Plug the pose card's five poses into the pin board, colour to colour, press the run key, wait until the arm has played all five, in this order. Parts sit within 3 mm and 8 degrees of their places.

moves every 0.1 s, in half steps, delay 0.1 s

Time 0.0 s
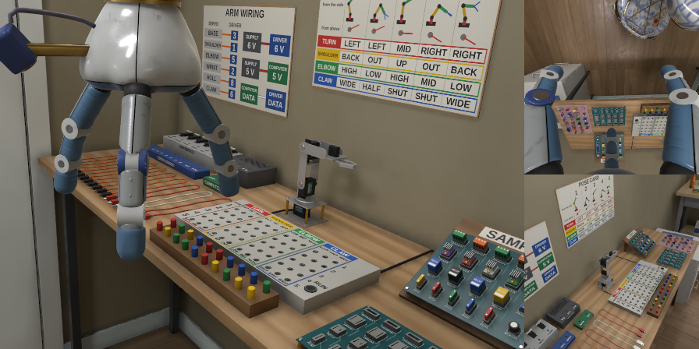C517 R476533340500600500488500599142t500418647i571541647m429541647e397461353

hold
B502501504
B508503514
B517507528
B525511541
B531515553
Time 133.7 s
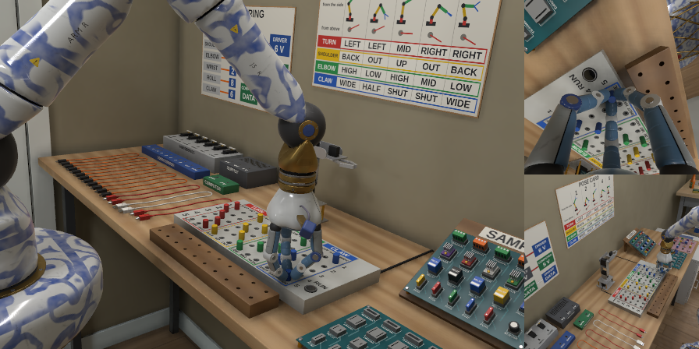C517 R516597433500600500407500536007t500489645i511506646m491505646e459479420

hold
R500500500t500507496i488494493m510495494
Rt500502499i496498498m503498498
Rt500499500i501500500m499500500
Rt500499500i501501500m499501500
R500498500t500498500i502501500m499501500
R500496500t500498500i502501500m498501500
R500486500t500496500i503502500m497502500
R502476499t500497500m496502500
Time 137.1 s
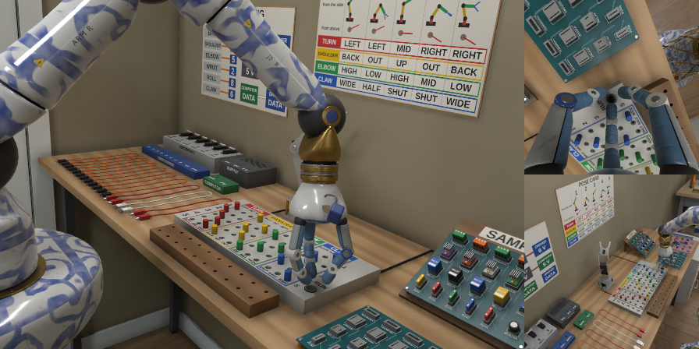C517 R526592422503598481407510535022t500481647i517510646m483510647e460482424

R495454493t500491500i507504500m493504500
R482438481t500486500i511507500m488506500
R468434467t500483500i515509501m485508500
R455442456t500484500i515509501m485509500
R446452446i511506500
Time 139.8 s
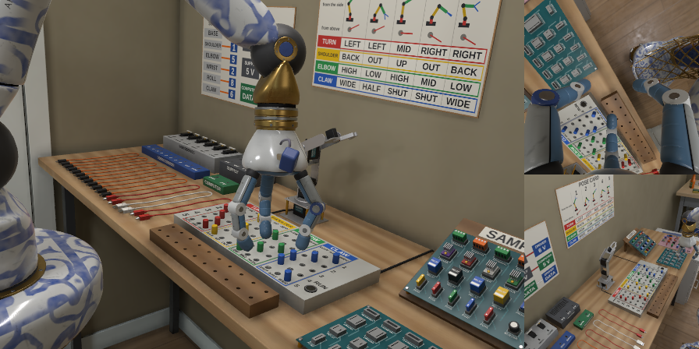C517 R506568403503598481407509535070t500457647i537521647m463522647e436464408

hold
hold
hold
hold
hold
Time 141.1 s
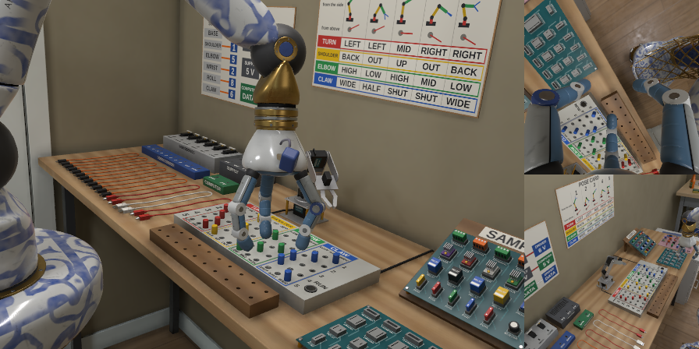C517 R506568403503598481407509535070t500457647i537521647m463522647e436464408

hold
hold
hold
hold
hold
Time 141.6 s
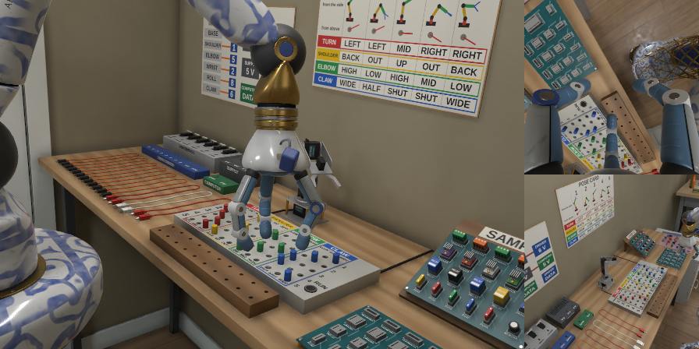C517 R506568403503598481407509535070t500457647i537521647m463522647e436464408

hold
hold
hold
hold
hold
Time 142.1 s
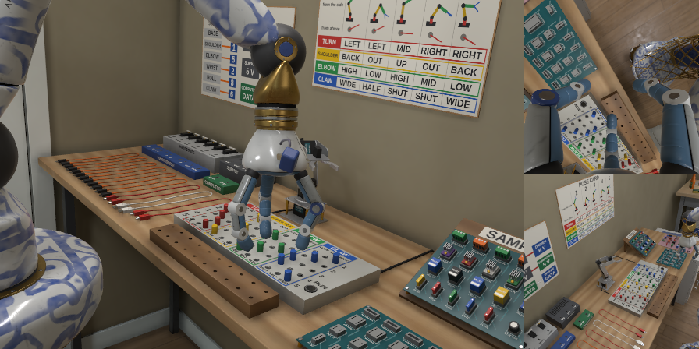C517 R506568403503598481407509535070t500457647i537521647m463522647e436464408

hold
hold
hold
hold
hold
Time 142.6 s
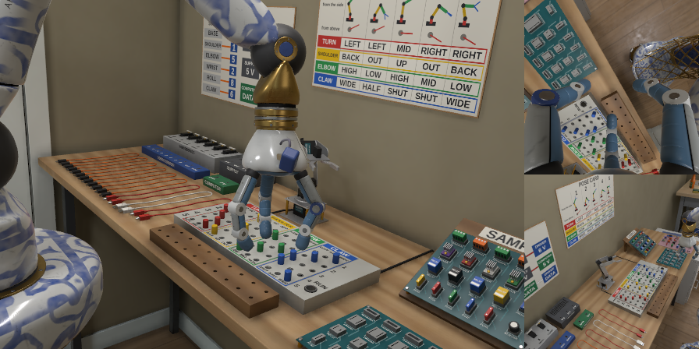C517 R506568403503598481407509535070t500457647i537521647m463522647e436464408

hold
hold
hold
hold
hold
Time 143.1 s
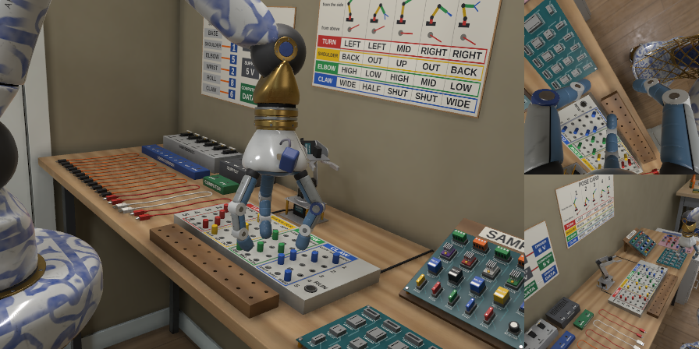C517 R506568403503598481407509535070t500457647i537521647m463522647e436464408

hold
hold
hold
hold
hold
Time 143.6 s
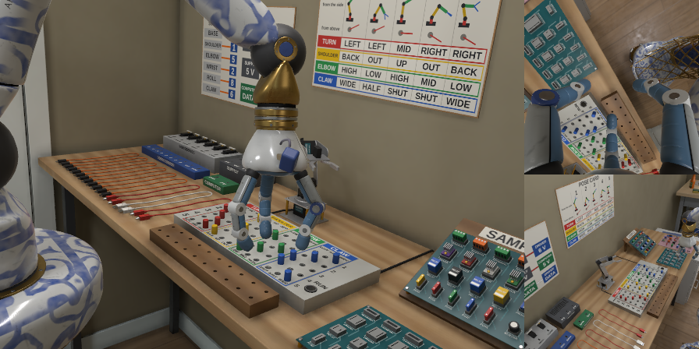C517 R506568403503598481407509535070t500457647i537521647m463522647e436464408

hold
hold
hold
hold
hold
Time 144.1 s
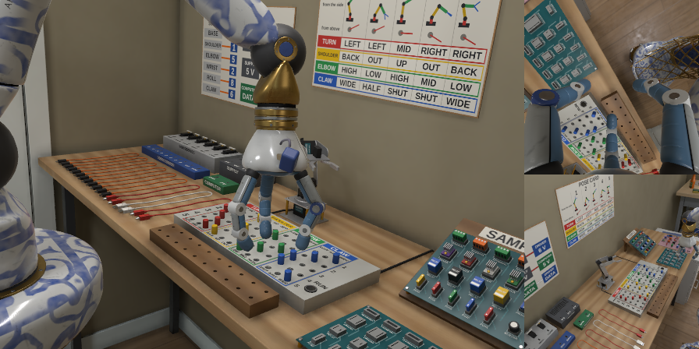C517 R506568403503598481407509535070t500457647i537521647m463522647e436464408

hold
hold
hold
hold
hold
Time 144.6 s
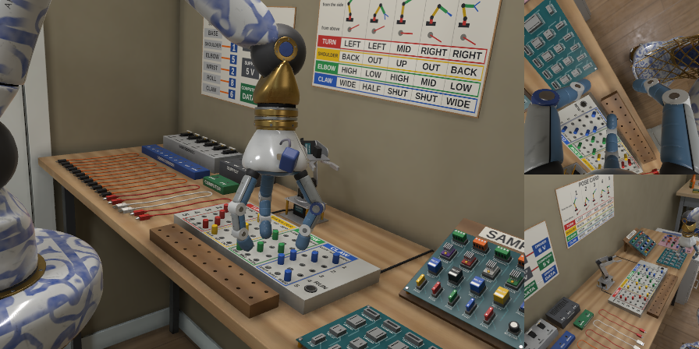C517 R506568403503598481407509535070t500457647i537521647m463522647e436464408

hold
hold
hold
hold
hold
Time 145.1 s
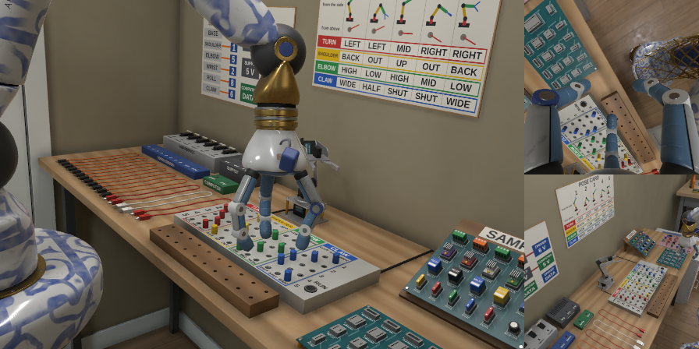C517 R506568403503598481407509535070t500457647i537521647m463522647e436464408

hold
hold
hold
hold
hold
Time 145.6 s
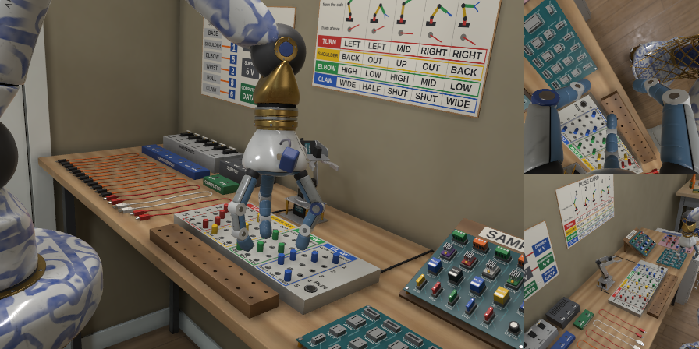C517 R506568403503598481407509535070t500457647i537521647m463522647e436464408

done
